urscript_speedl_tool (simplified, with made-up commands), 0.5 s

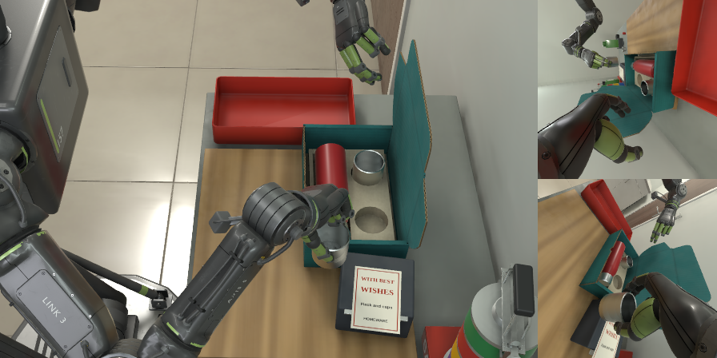R 98 916 632, 42 90 -8, 21 -1 98, 51, tips 15 14 124, 24 80 125, 6 79 125, -10 43 56, -22 42 51. L 208 895 1020, 73 63 -27, 36 -2 93, 66, tips 15 -7 125, 24 -87 125, 6 -87 126, -10 -40 66, -21 -39 59. Camera 1086, 0 77 63, 100 0 0

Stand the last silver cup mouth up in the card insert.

right: speedl(in_tool([-0.071, 0.203, 0.041, -0.12, 0.00, -0.28]), a=5)
right: rq_move(161)
right: set_thumb([0.000, 0.005, -0.002])
right: set_index([-0.001, -0.002, 0.000])
right: set_middle([0.000, 0.000, 0.000])
right: set_ring([0.000, 0.000, 0.000])
right: set_little([0.000, 0.000, 0.000])
left: speedl(in_tool([0.000, 0.001, 0.000, 0.00, 0.00, 0.00]), a=5)
left: rq_move(80)
left: set_thumb([0.000, 0.000, 0.000])
left: set_index([0.000, 0.000, 0.000])
left: set_middle([0.000, 0.000, 0.000])
left: set_ring([0.000, 0.000, 0.000])
left: set_little([0.000, 0.000, 0.000])
